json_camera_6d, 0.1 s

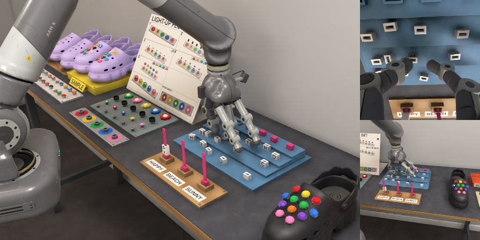R 115 30 1274, 7 89 46, 52 36 -78, 22, tips 0 -24 176, 30 125 157, 0 21 178, -30 124 157. Base. Camera 666, -7 -89 -45
{"arm": {"position": [0.115, 0.030, 1.274], "rotation": [0.853, -0.290, 0.434, 0.518, 0.358, -0.777], "gripper": 0.022, "thumb": [0.000, -0.024, 0.176], "index": [0.030, 0.125, 0.157], "middle": [0.000, 0.021, 0.178], "ring": [-0.030, 0.124, 0.157]}, "base": [0.000, 0.000, 0.000]}

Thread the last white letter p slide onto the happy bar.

{"arm": {"position": [0.111, 0.020, 1.281], "rotation": [0.853, -0.290, 0.435, 0.518, 0.356, -0.778], "gripper": 0.022, "thumb": [0.000, -0.024, 0.176], "index": [0.030, 0.124, 0.157], "middle": [0.000, 0.021, 0.178], "ring": [-0.030, 0.124, 0.157]}, "base": [0.000, 0.000, 0.000]}
